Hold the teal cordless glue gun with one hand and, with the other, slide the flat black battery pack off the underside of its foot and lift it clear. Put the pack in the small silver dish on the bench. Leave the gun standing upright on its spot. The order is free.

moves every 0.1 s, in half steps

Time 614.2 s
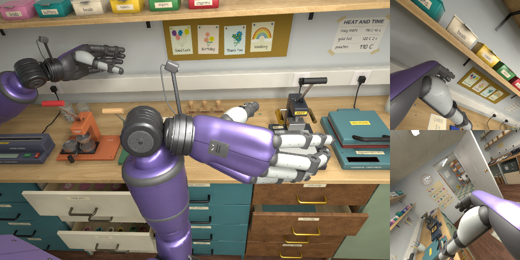C541 R547605370572531562566500425168t526482716i537682718m507683719r478684713l451681680e474700319 L409623508594529518520496402168t526518716i537318718m507317719r478316713l451319680e249666436

R501502496 L499500496
hold
Li501500500m501500500r500518502l500504502
Li503500500m502500500r501572489l503539511
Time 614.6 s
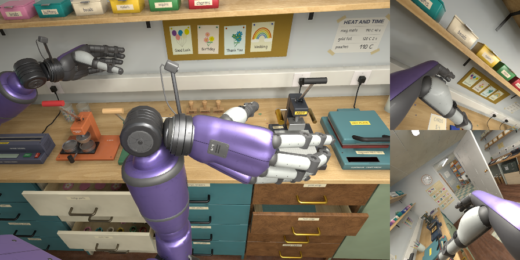C541 R547605370572531562566499425168t526482716i537682718m507683719r478684713l451681680e474700319 L409623508594529518520496402168t526518716i537318718m507317719r478320713l451320681e249666436

L503500497i504500500m503500500r503603448l510593492
Lm503500500r504588407l513606444
Lr504540419l509568421
Ll502519437
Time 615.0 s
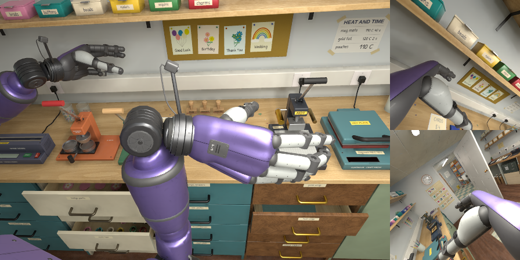C541 R547605370572531562566499425168t526482716i537682718m507683719r478684713l451681680e474700319 L409623508594529518520496402168t526519716i541318718m511317719r482430622l463435622e249666436

Ll500500476
Lr500500496l500497492
Ri499500500m500497500 Ll501499495
Ri496500500m500466497r500482502l500496502
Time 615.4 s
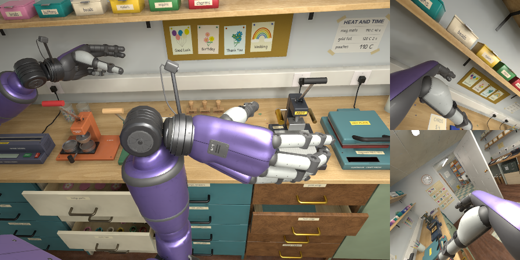C541 R547605370572531562566499425168t526482716i537682718m507683719r478684713l451681680e474700319 L409623508594529518520496402168t526519716i541318718m511317719r482430616l462432607e249666436

Ri493500499m501423474r501428488l503461511
Ri491500499m503405433r503397448l510407492 Ll501500499
Rm503432425r504412407l513394444
Rm503472446r504460419l509432421
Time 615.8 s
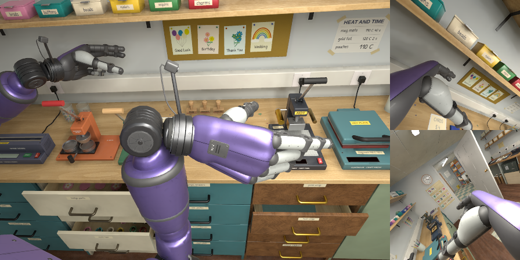C541 R547605370572531562566500425123t526481716i527682717m510579648r482571641l462571651e473700319 L409623508594529518520496402168t526519716i541318718m511317719r483430615l463432605e249666436

Rm501494479l502481437
Rm501498489l500501476
Rm500500492r500500497l500503492
Rl501501495
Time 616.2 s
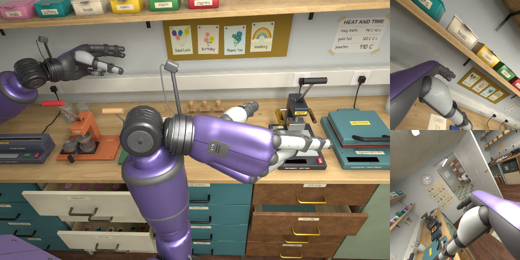C541 R547605370572531562566499425122t526481716i527682717m511576631r482570617l462568608e474700319 L409623508594529518520496402168t526519716i541318718m511317719r483430615l463432605e249666436

Rl501500497
Rl501500497
hold
R503502499503498499500t500505501i500488502 L506500494t500495501i501508501m500505500
R506504508508494496500t500512501i500481502 L517504489t500488502i501515501m500512500
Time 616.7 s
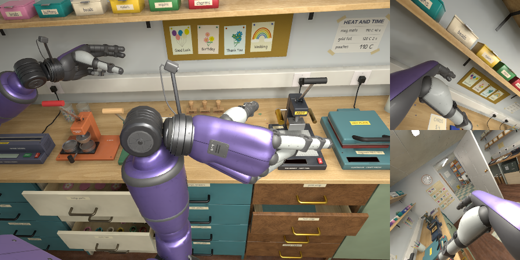C541 R547605370572531563566499425120t526482716i527679718m511577630r483570616l463568604e473701319 L409623508594529518520496402168t526518716i541320719m511318719r483430615l463432605e249666436

R510506518513490492500t500512501i500483501 L531508483501502503500t500488501i500514500m500512500
R515510529519486488500t500513500i500488500e480536453 L546512478501502504500t500487500i500511500m500512500
R518510538525484483500t500513500i500488500e494540426 L555512475501502504500t500490500i500512500m500512500
R518512540527482482500t500513500i500487500e494540415 L561514472500502506500t500488500i500513500m500512500
